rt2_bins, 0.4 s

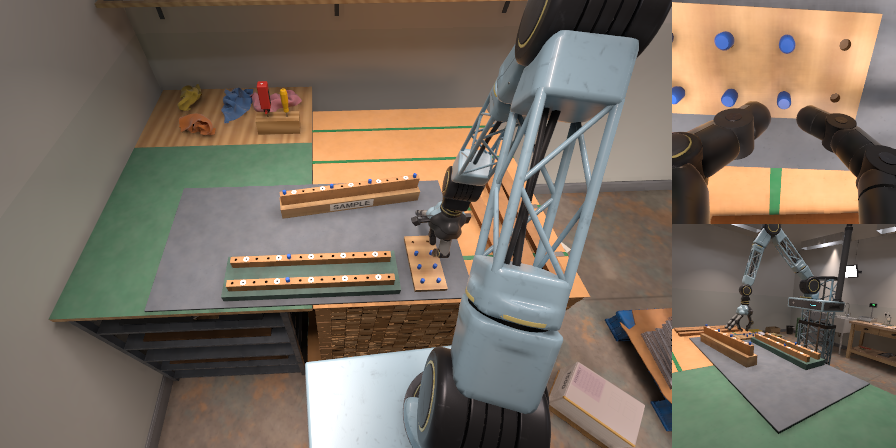R 545 -178 75, 0 0 -100, 100 -7 0, 20, tips 0 -23 176, 30 125 157, 0 20 178, -30 124 157. Camera 14 195 939, 60 -7 -80, -11 -99 0

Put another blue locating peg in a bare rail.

0 128 127 125 128 128 128 222 128 128 128 128 128 128 128 128 128 128 128 128
